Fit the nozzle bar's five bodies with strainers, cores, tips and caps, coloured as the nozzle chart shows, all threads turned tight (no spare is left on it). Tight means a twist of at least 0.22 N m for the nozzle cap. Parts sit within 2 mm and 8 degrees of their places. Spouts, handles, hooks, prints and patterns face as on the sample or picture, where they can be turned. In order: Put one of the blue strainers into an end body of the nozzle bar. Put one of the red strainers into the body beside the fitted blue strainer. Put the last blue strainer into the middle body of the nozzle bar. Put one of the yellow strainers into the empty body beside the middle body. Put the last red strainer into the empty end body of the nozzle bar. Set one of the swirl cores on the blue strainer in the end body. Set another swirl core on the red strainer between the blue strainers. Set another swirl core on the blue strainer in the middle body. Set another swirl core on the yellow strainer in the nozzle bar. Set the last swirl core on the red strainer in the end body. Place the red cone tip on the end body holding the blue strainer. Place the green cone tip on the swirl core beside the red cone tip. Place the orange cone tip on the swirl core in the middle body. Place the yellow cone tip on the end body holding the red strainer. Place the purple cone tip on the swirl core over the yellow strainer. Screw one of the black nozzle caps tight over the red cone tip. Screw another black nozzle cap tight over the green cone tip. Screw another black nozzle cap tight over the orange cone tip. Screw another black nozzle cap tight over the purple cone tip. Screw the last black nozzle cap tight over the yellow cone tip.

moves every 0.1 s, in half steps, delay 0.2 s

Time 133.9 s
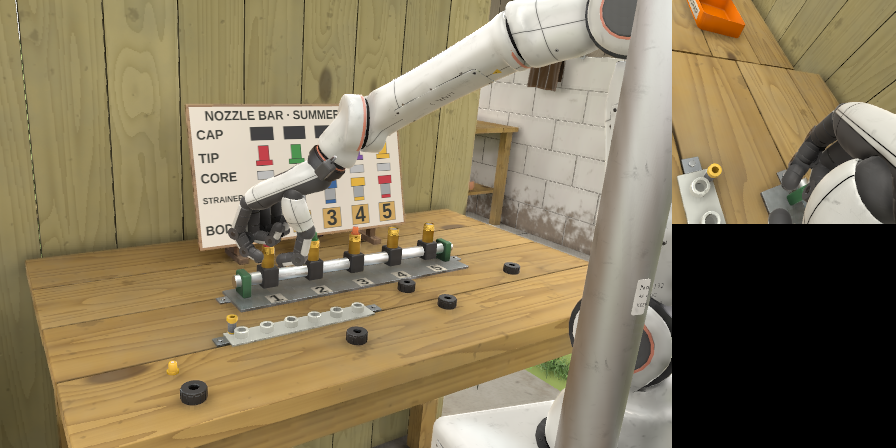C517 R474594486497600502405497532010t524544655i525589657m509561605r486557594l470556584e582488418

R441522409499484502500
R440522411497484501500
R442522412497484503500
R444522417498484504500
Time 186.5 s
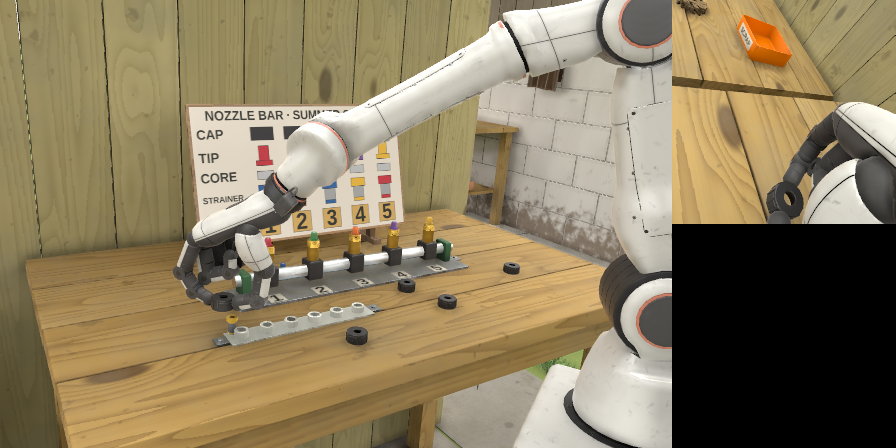C517 R462597462497600500403497525016t524541654i524592656m509564589r486561579l469559572e589490434

R517458592
R517458592
R518458590
R518456590
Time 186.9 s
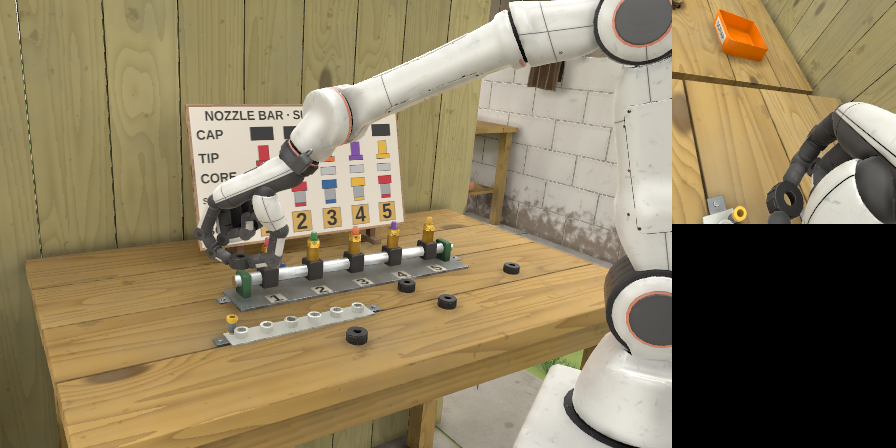C517 R466588482497600500403497525016t524541654i524592656m509564589r486561579l469559572e590490437

R518458590
R517460592
R518472590
R516492585
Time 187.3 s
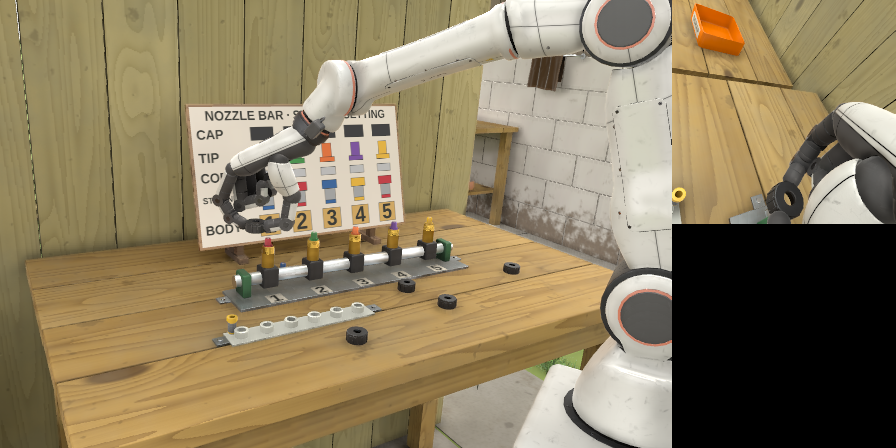C517 R469579502497600500403497525016t524541654i524592656m509564589r486561579l469559572e588491442

R514508574
R511512557
R507508535
hold
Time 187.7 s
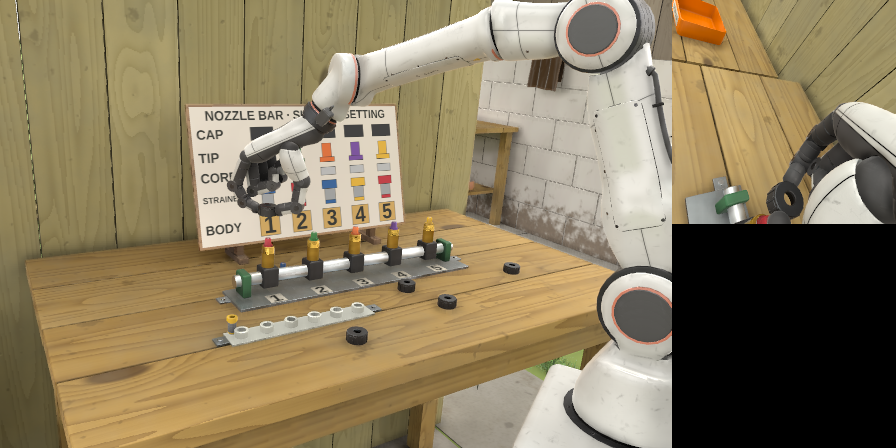C517 R472579517497600500403497525016t524541654i524592656m509564589r486561579l469559572e585493448

R504498502
hold
hold
hold
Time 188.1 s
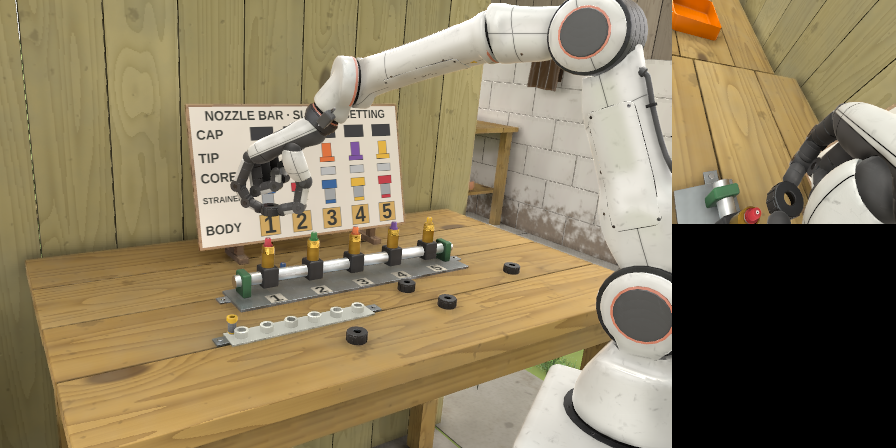C517 R473580520497600500403497525016t524541654i524592656m509564589r486561579l469559572e584494450

hold
R502498496
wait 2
R503498499
hold
R503500499
R501510498
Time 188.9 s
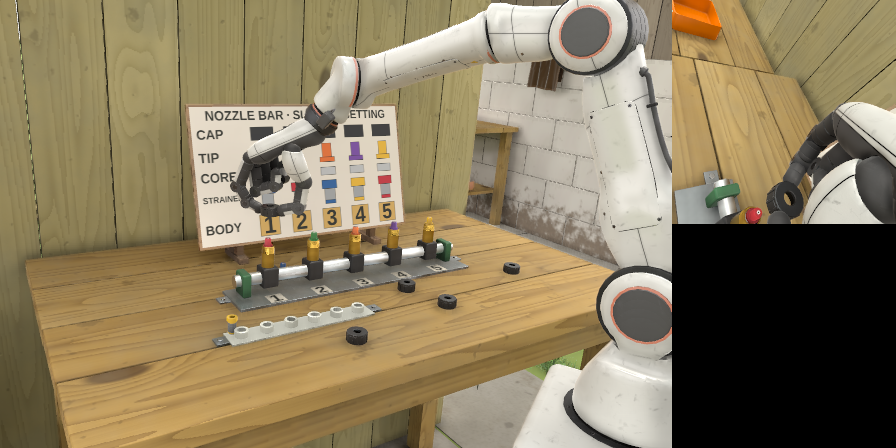C517 R472580520497600501403497525016t524541654i524592656m509564589r486561579l469559572e584494450

R499522497
R498530495
R500534496
R499532497
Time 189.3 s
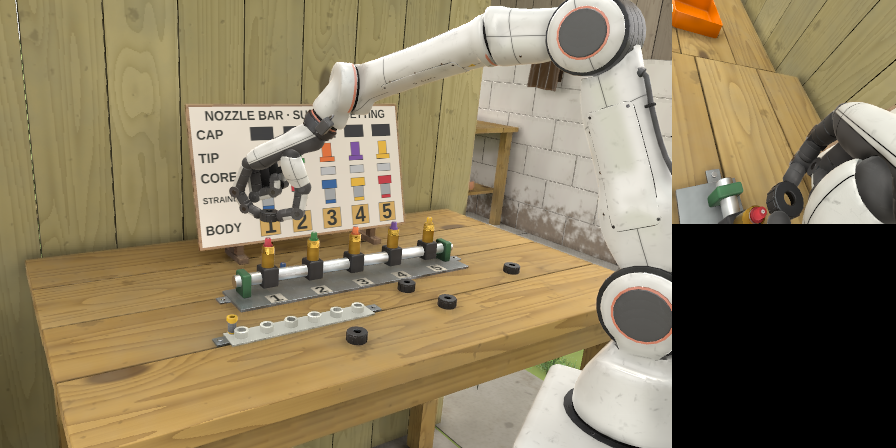C517 R472585520497600501403497525016t524541654i524592656m509564589r486561579l469559572e583494451

R501532498
R503530499
R503526499
R503520499
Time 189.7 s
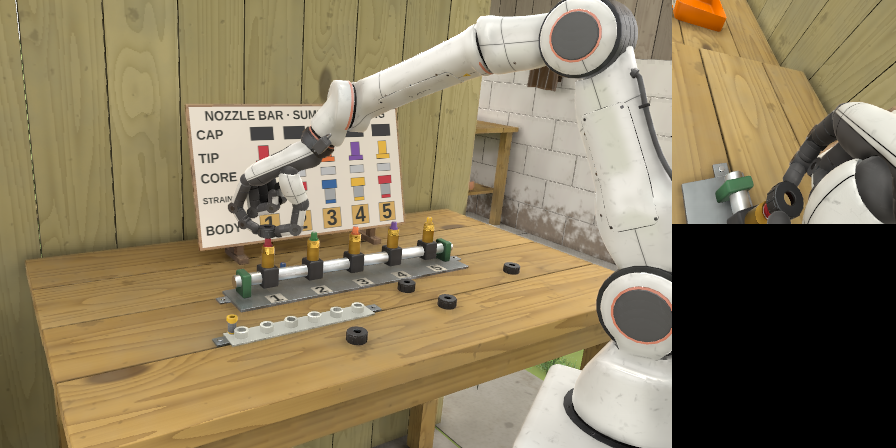C517 R472591519497600501403497525016t524541654i524592656m509564589r486561579l469559572e582495452

R503518499
R502514501
R500508500
R500502500t501509498i502491497
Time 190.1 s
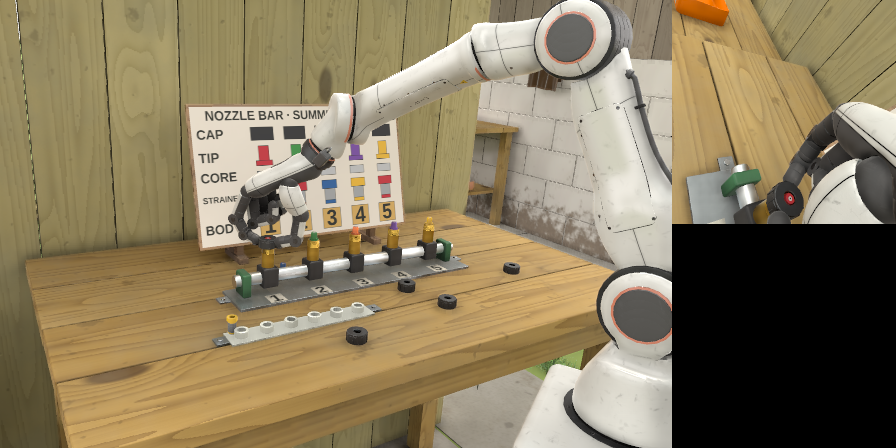C517 R472596519497600501403497525016t524541654i524591656m509564589r486561579l469559572e581495453

hold
hold
R502500501501518498500
R504498502501536498500
R504498502502540501500
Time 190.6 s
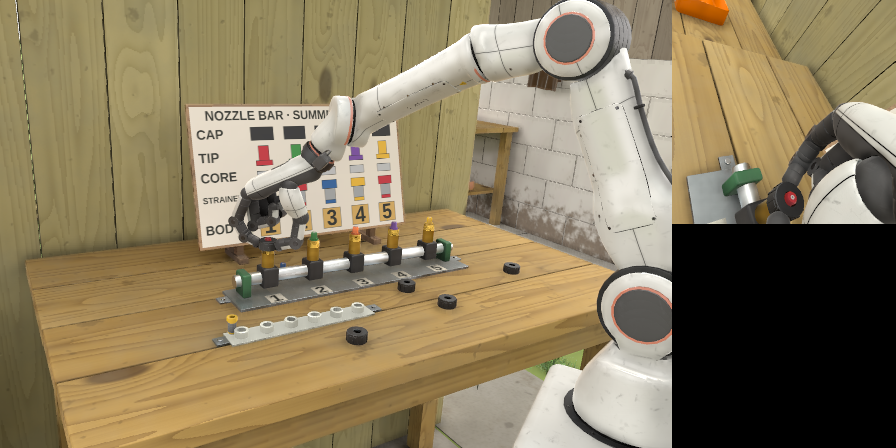C517 R472597519497600501404497527016t525540654i525590656m509564589r486561579l469559572e580495452

R502498501502536501500
R502498501503536499500t500508497i500492497
R502498501500536500500
R502498501500536500500
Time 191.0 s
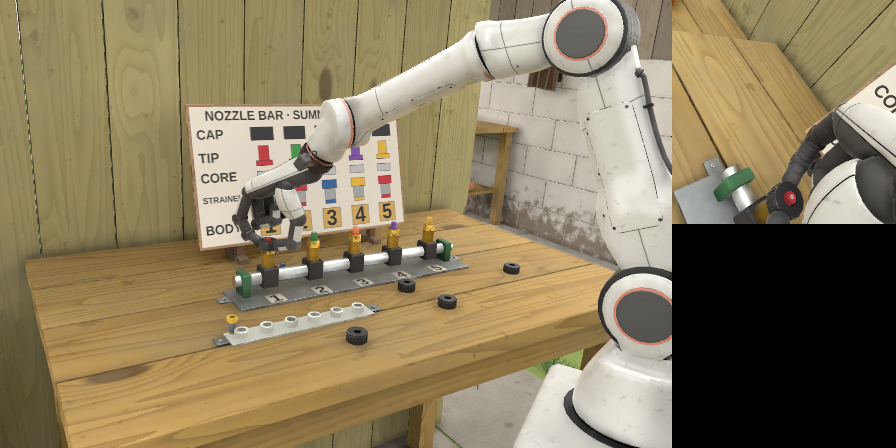C517 R472597519498600501415497553016t525541655i525591656m509564589r486561579l469559572e581494448

R503498499500538500500
R503498499503540499500
R503500499503546499500
R504498500500556500500
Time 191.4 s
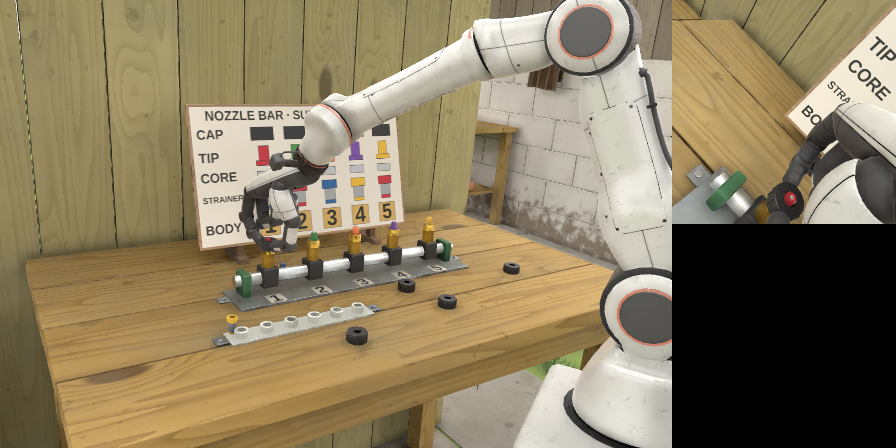C517 R472597519498600501434497575016t525540654i525591656m509564589r486561579l469559572e580494446

R504498502500564500500
R503498499501570498500
R503498499501580498500
R503500497501584498500
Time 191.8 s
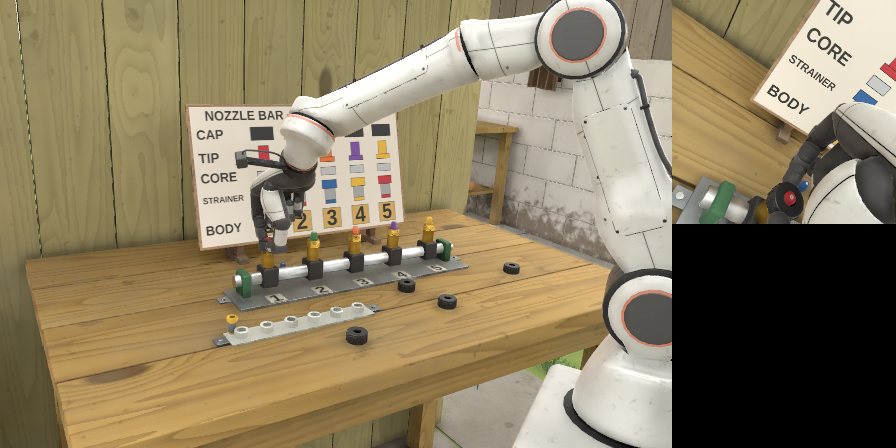C517 R472597519498600502471498596016t525540654i525590656m509564589r486561579l469559572e573496445

R503498497501584498500
R503498497499584497500
R502500496499580497500
R502500496499574497500
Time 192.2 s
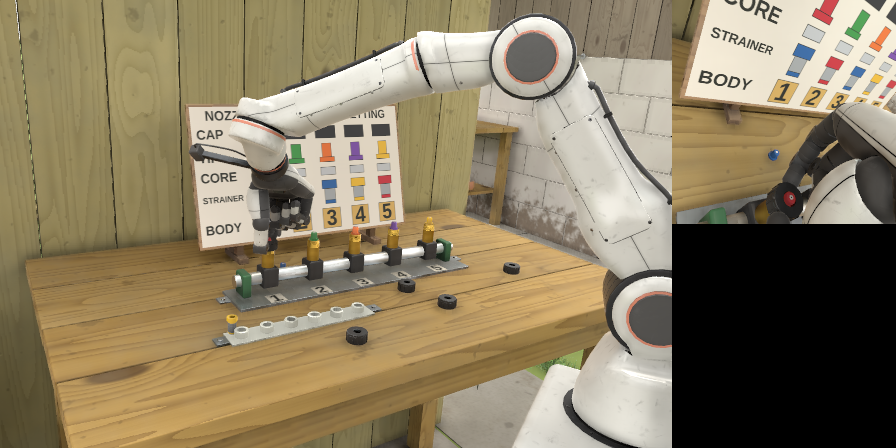C517 R472597519500600503526497597016t525540654i525590657m509564589r486561579l469559572e561503447

R502500496496564498500t501506498i501495498
R502500496496540498500t500502499i500498499
R503500497498514499500t500499500i500501500
Rt500498500
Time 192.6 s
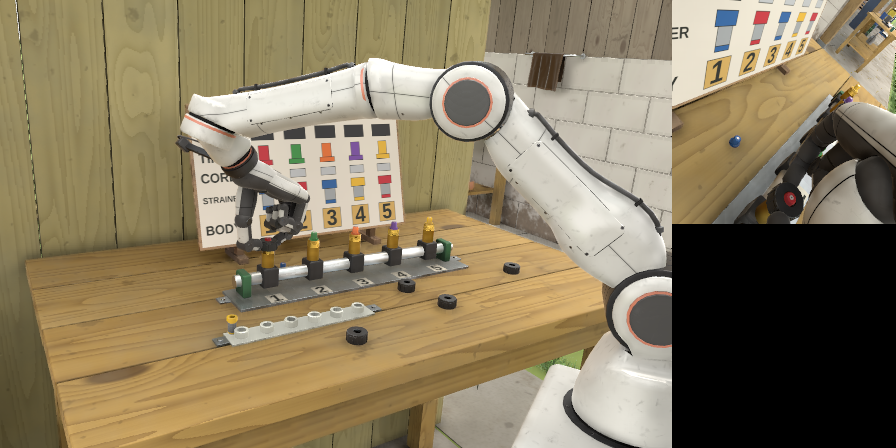C517 R472597519502600503574497567016t525541654i524591657m509564589r486561579l469559572e546518453

R503498497498492499500t500497500i500501500
R503498499498466499500t500497500i500502500
R503498499500440500500t499496500i499503499
R504498500500426500500t499498500
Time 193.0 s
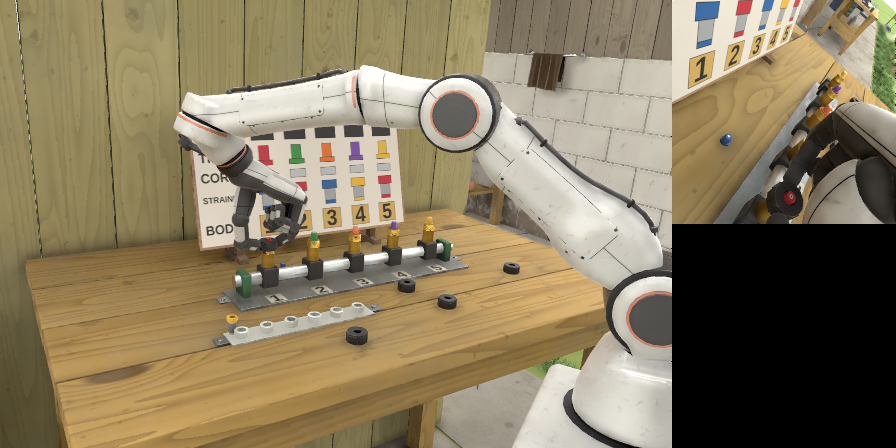C517 R472597519502600502577497564019t525539654i524593657m509564589r486561579l469559572e544520454

R504498502499420502500
R503496503501416503500t500501500i500501500m500498507r500498506l500500504
R504496502501416503500m500499508r500498505l500498505
R503498499501416503500m500500508r500497510l501497509
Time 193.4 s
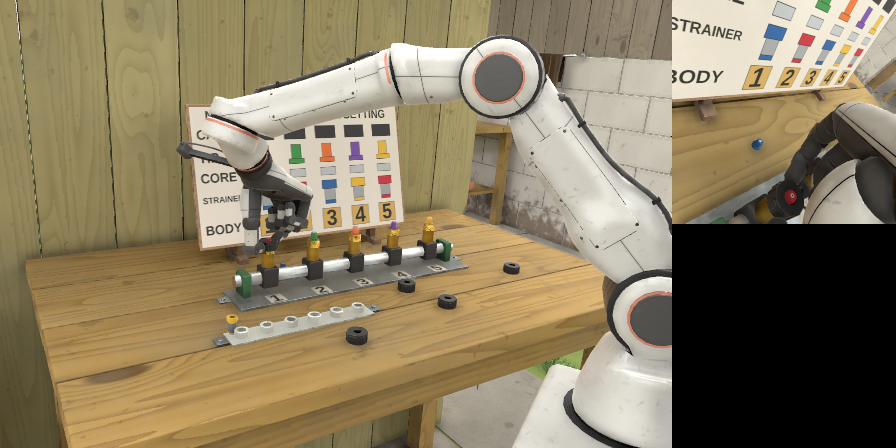C517 R472597519502600502536497593023t524535654i524596656m509564589r486561579l469559572e557506448

R502498501501416503500m500500509r500499506
R504496502498422504500r500500505l500501504
R504496502498428504500m500499506r500500503l501500503
R504496502500440504500r500500503
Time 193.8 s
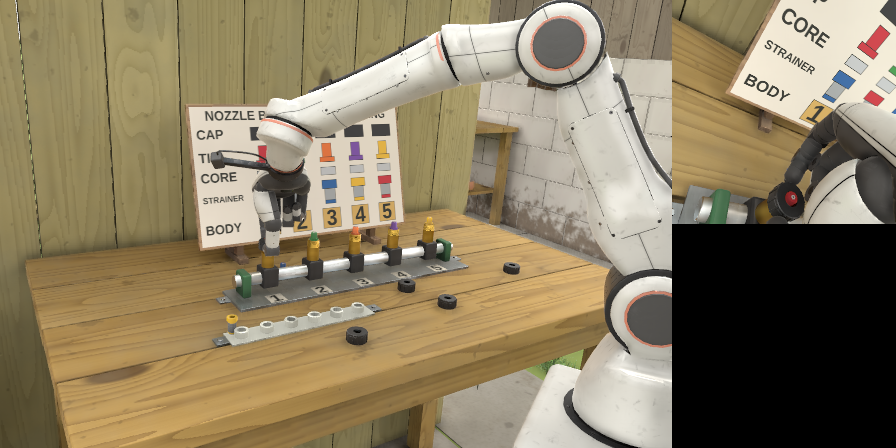C517 R472597519501600503467498594022t524536654i524596656m509562601r486558589l469556582e575495445

R504496502500450504500l501499501
R502496501499458502500m500500501r500499502l500499501
R502496501499462502500
R502498501498464504500
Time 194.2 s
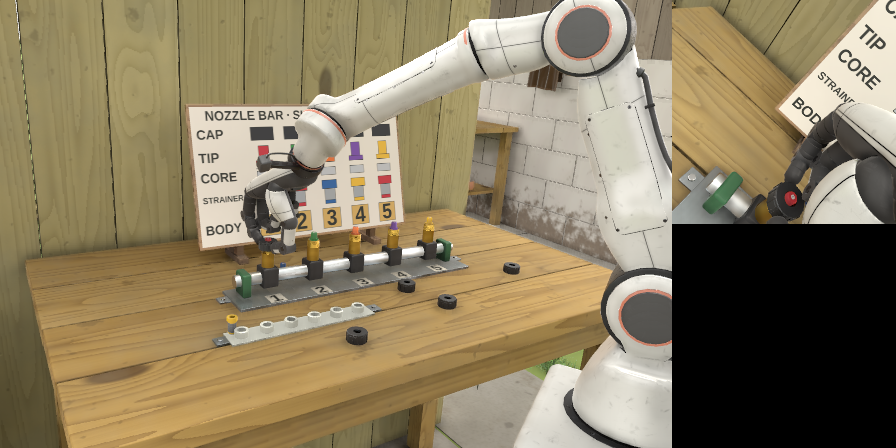C517 R472597519500600502433498574022t524536654i524596656m509562605r486558592l470556584e580494446

R504498502498464504500
R504496502499464502500
R502496501499462502500
R502498501499460502500
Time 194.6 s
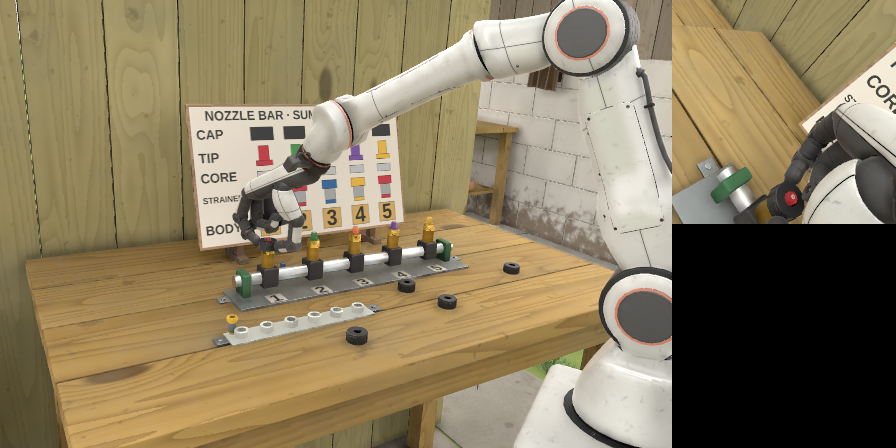C517 R472597519499600502415498553022t524536654i524597656m509562605r486557594l469555585e581494449

R502498501499458502500
R502496501499454502500
R500496500497446503500
R501498503497438501500
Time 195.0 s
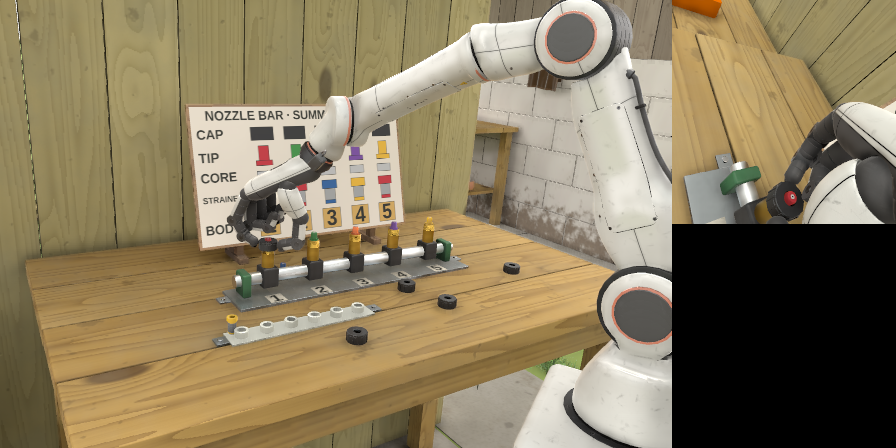C517 R472597519499600502403498525022t524536654i524597656m509562605r486557594l469555585e580496453

R499500502497430501500
R500500500497422501500
R500500500497418501500
R502498501497420501500
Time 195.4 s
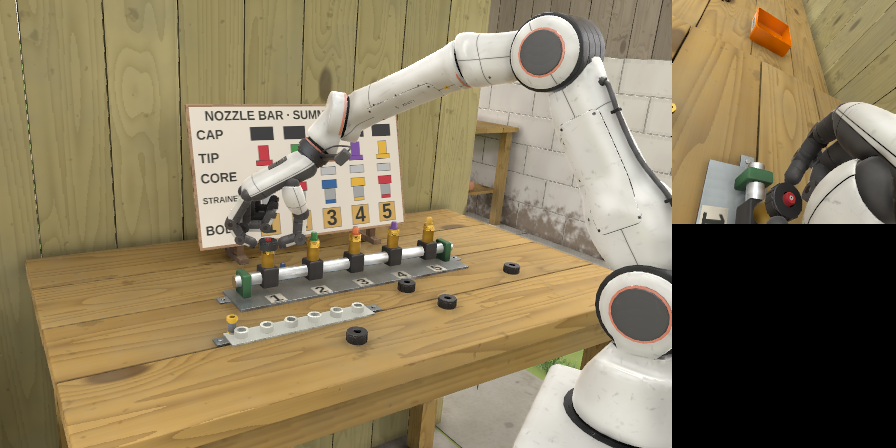C517 R471597519498600501402498479022t524536654i524597656m509562605r486557594l469555585e574501462

R500500500498422499500t500501500
R501500498498426499500t500505500i500495500
R501500498497434497500
R501500498497442497500t500504500
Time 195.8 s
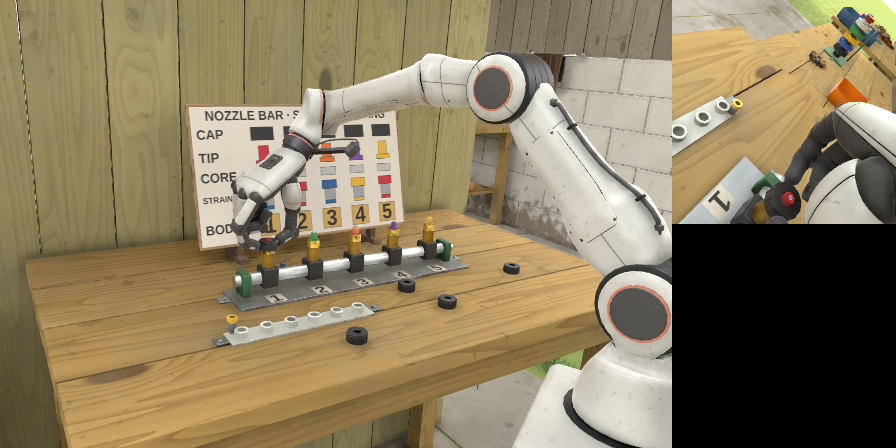C517 R471597519497600500432498427022t524536654i524597656m509562605r486557594l469555585e563515475

R499502497499462497500t499498500
R502502496499486497500t500500499i501497499m500500499r500500499l501501499
R503498497499518497500t500504498i501494498m500500496r500500496l501501497
R504498500498544499500t501508497i501493497m500499495l501501496
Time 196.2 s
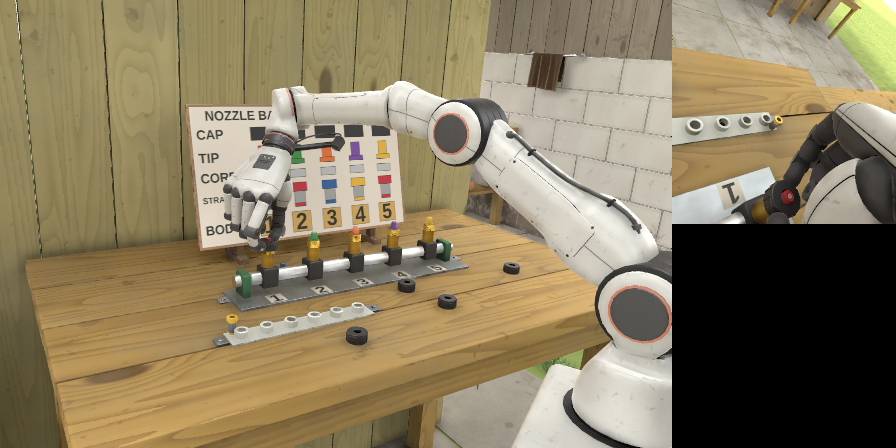C517 R471597519498600498468498405017t524539655i524593657m509562605r486557594l469555585e552532482

R504498502500556500500m500500495r500500496l501501496
R504496502502566501500t502509498i501493498m500500495r500500496l501501496
R504496500501574503500i501493498m500500496r500500496
R504496500501578503500m500500496r500501496l500501497
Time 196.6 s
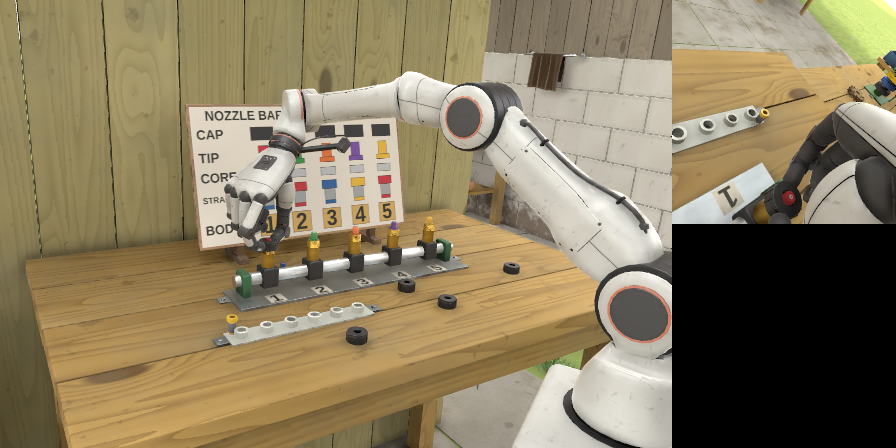C517 R471597519500600498445498417015t523540654i525591656m509561600r486557590l470556581e558522478

R504498500503584503500m500500496r500501496l500501497
R505498498503584503500
R505496498503578503500m500500496r499501496l500501497
R503498497504570502500
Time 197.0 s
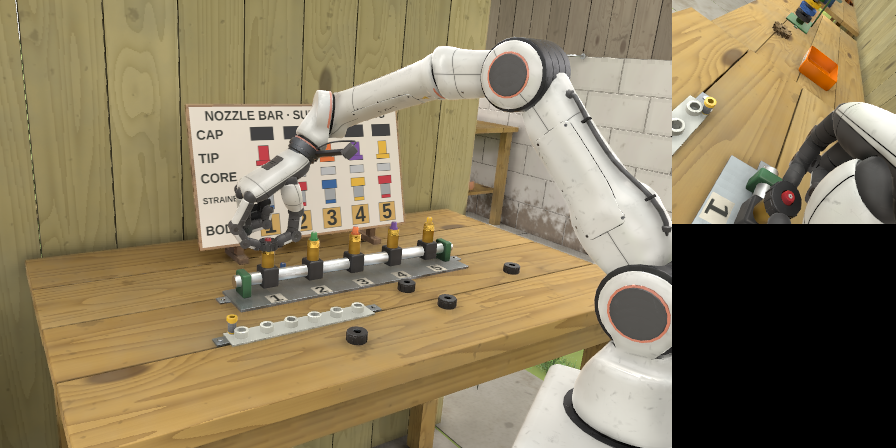C517 R471597520499600498405498469015t524540654i525590656m509562594r486558584l470558576e573503464

R504498495504562502500m500501497r499501497l500501497
R504498495504552502500
R503498497504546502500m500502498r500502499
R503498497504542500500
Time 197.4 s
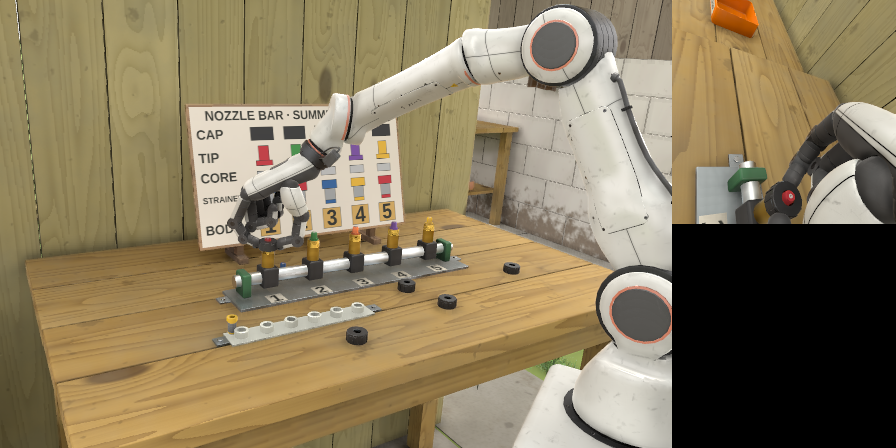C517 R472597520498600499401498514015t523540654i525591656m509562591r486558581l469559573e579497456

R502498496504540500500
R502498496503538499500r500502499
R502498496502536501500
R502498496502536501500
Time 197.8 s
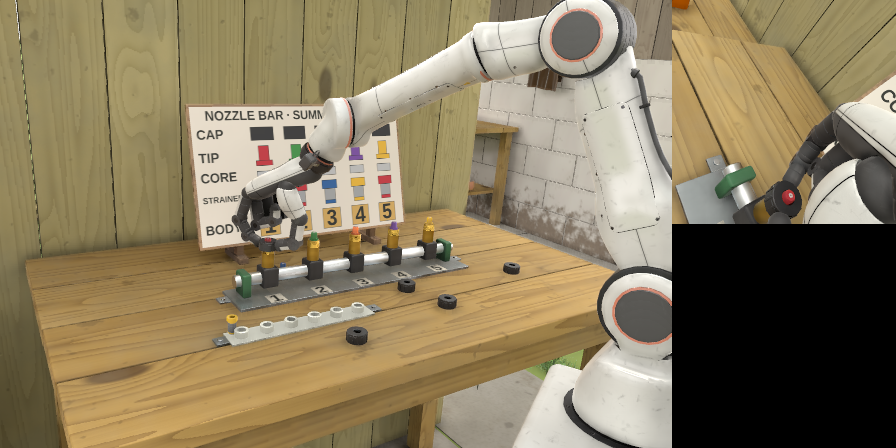C517 R472597520498600501411498545016t523540654i525591656m509564589r486560580l469559572e581494450

R502498496503536499500
R502498496503538499500
R500498496503542499500
R500498496501548498500
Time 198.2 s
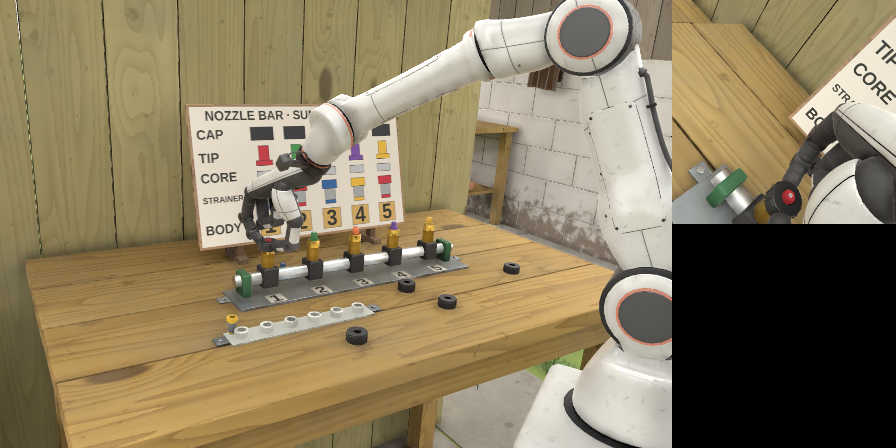C517 R472597520498600501426498568016t523540654i525591656m509564589r486561579l469559572e581494447

R500498496501560498500
R500498496503568499500
R500498496503576499500
R499498497503582499500
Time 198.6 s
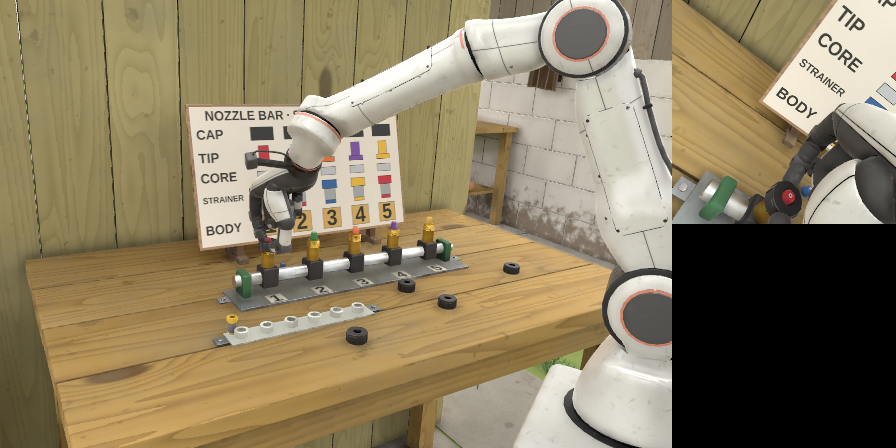C517 R472597519499600501463498593016t523541654i524591656m509564589r486561579l469559572e575496445

R497498497502584496500
R497498497502584496500t503508497
R497498497499582497500
R499498497499578497500
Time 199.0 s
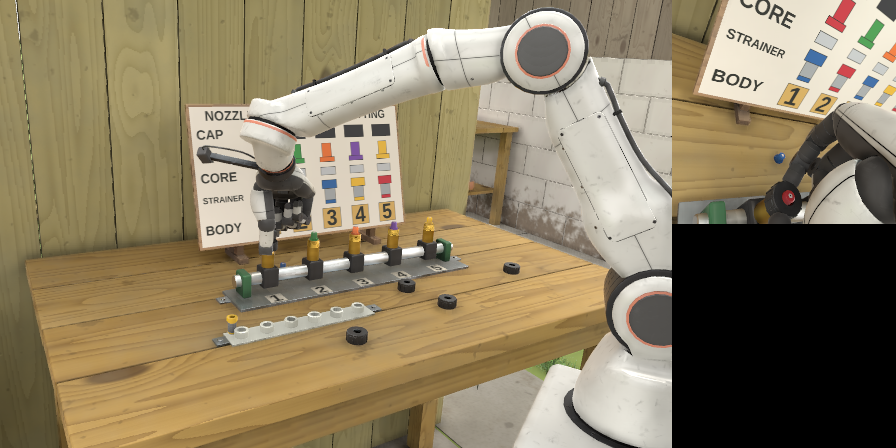C517 R473597519500600502515498599016t523540654i524591657m509564589r486561579l469559572e564501447

R499498497499576497500
R499500497498560499500t502504499i501496499
R498500499498530499500t499500500i500499500
R500498500t499498500i500501500
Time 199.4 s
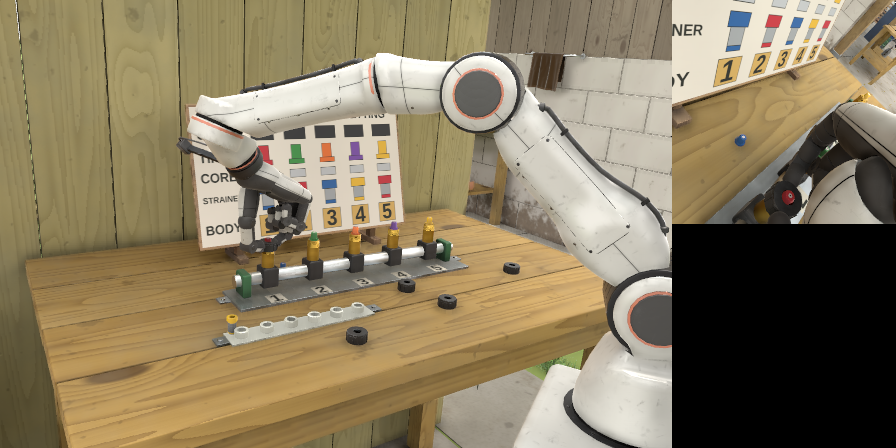C517 R473597518502600502569497572015t524541654i524591657m509564589r486561579l469559572e548516452

hold
Rt500497500i500501499
Rt500497500i500502499
Ri500502499
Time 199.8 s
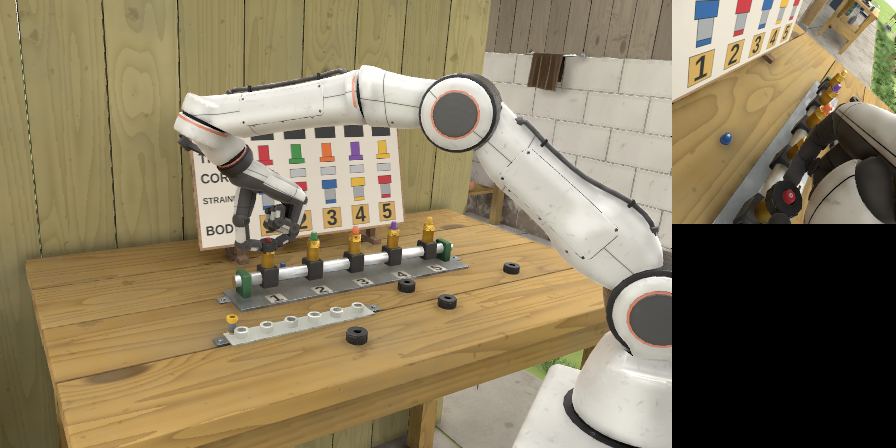C517 R472597518502600502578497563018t523539654i524594657m509564589r486561579l469559572e544521454

Ri500502500
R502498501500484500500i500501500
R504498502500454500500m500498507r500497504l501498505
R504496500500434500500t501500500m500499508r500496506l500498505
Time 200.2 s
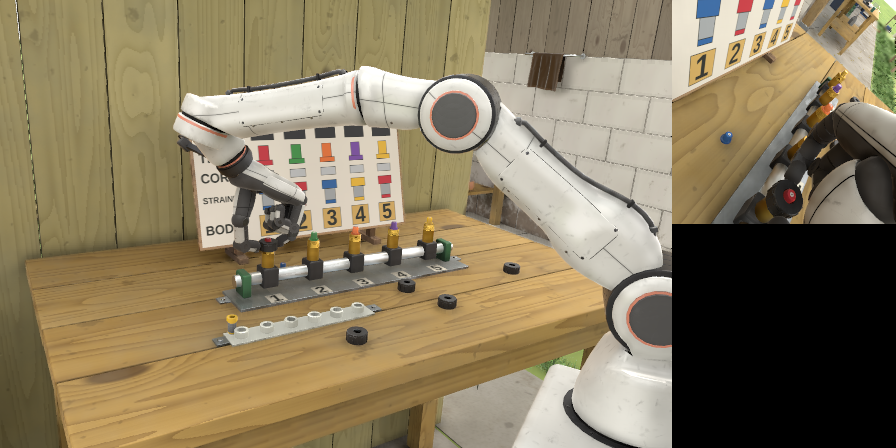C517 R472597518502600501577497564022t523537654i524596656m509564589r486561579l469559572e545519454

R504496502501426503500m500501510r500499507l501497509
R503498503501422503500m500500509r500499504
R504496502501418503500m500499507r500500503l500500504
R504496502501414503500m500499505r500500503l500500503
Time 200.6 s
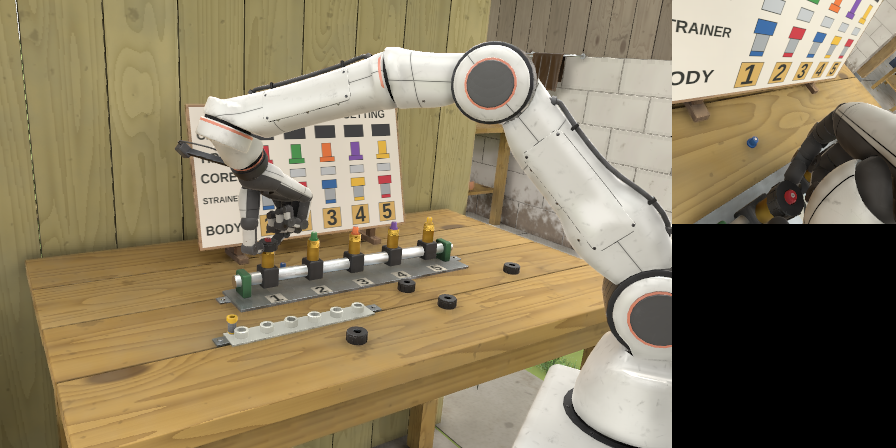C517 R472598519502600502544497590022t523536654i524596656m509563597r486558585l469557578e555508449

R504496502501416503500r500500503
R504498502501420503500r500500503l501500502
R503498499499426502500r500500503l501500502
R502496501498434504500
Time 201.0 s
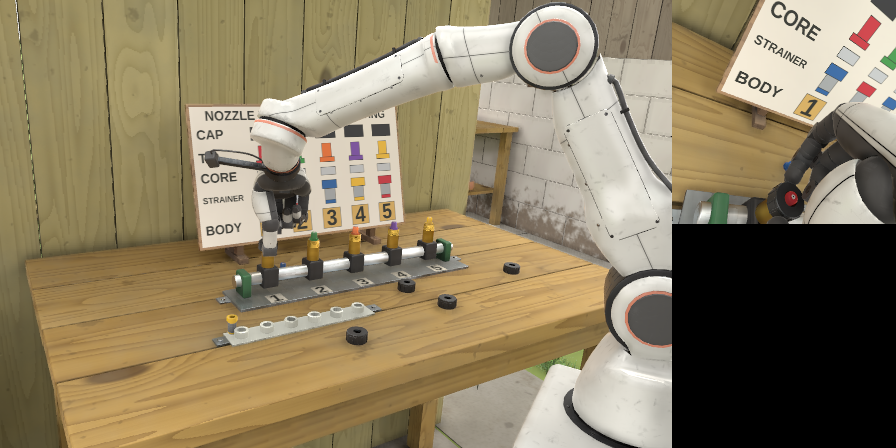C517 R472598519501600503474498597022t524536654i524596656m509562605r486558590l469556583e574496445

R503496503500446504500r500499502
R504496502500454504500r500499502
R504496502499460502500
R503496503499462502500
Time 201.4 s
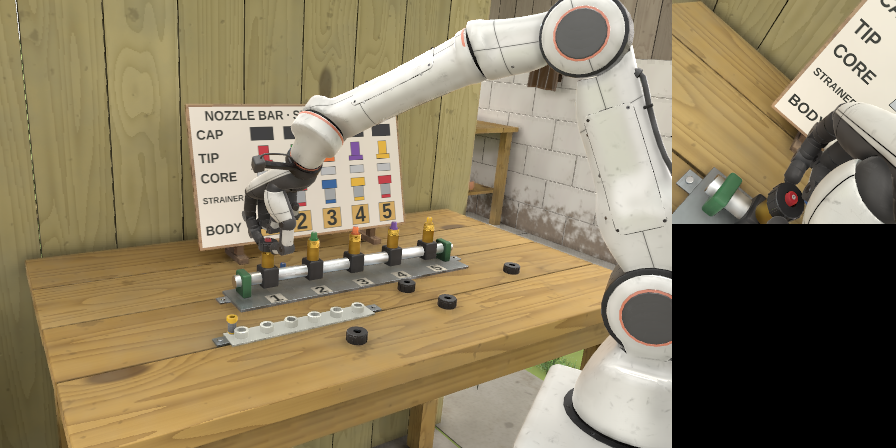C517 R472598519500600503434498575022t524536654i524596656m509562605r486558593l470556585e580494446

R502498501499464502500
R502498501499464502500
R502496501497464501500
R502498501497464503500
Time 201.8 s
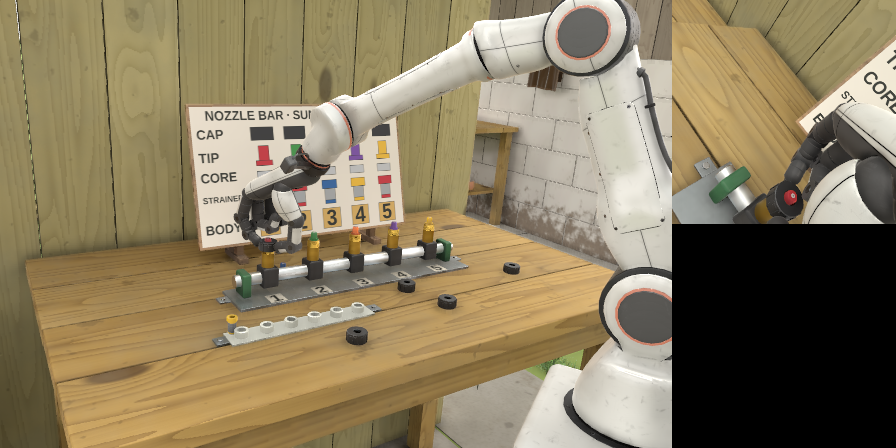C517 R472597519499600503417498556022t524536654i524596656m509562605r486557594l470556585e581494448

R502498501498460504500
R500498500499456502500
R500498500497452501500
R500498500497444501500
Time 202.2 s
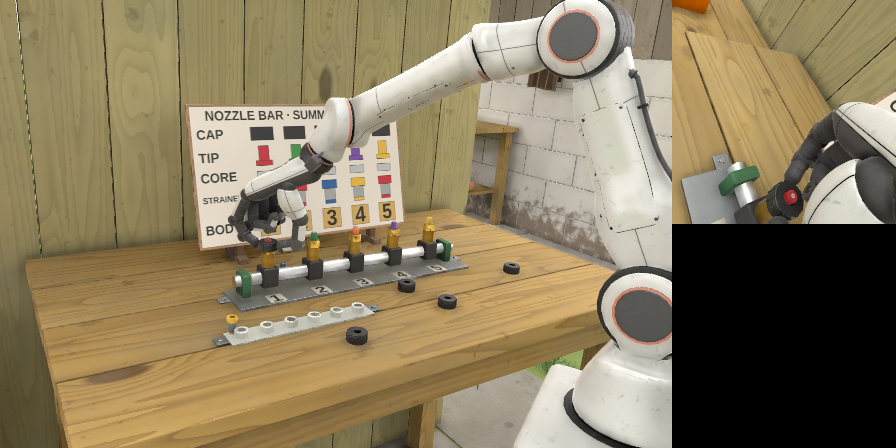C517 R472597520498600502404498526022t524536654i524596656m509562605r486557594l470556585e580496453

R502498501497434501500
R500498500497426501500
R500498500497420501500
R500500500498418499500
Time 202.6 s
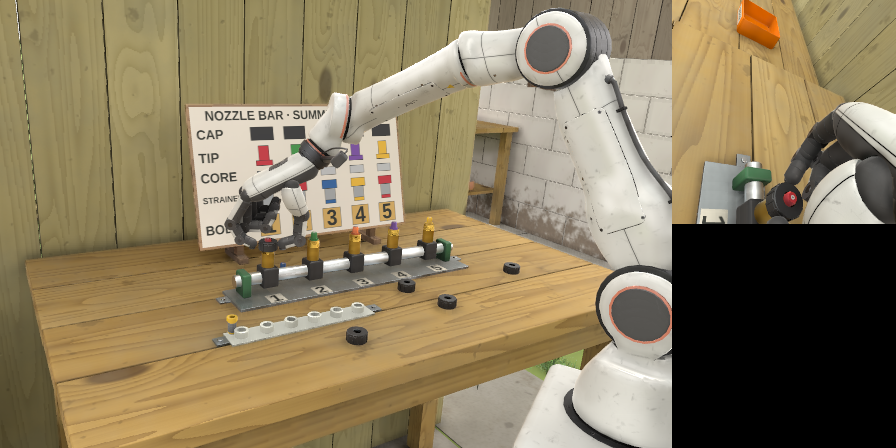C517 R471597519498600501401498488022t524536654i524596656m509562605r486557594l470556585e576500460

R501500498496420498500
R501500498496424498500t500503500i500497500
R501500498496430498500t500505500i500495500
R502500496497436497500
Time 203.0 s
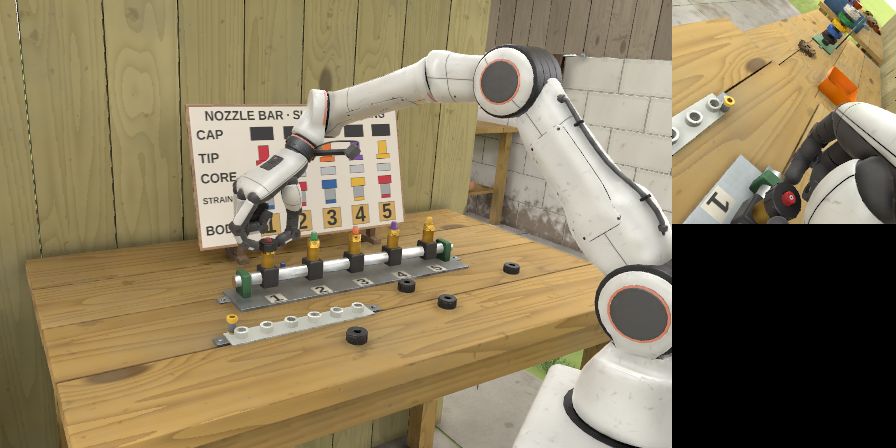C517 R471597519497600500431498428022t524536654i524596656m509562605r486557594l470556585e562517475

R502500496497448497500t500499500i501495500
R501500498497472497500t500499500i500499500
R501502498499500497500t500502499i501496498m500500498r500500498l500500498
R503500499499530497500t501506498i501494497m500500495r500500496l501500496
